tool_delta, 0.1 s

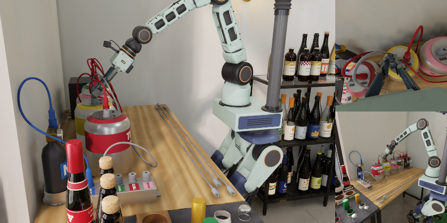R -274 287 1213, -63 75 -20, -29 1 96, 16. Base. Camera 551, 0 29 96, 100 0 0

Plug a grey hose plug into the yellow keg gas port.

R500500500498498500511 B500500500
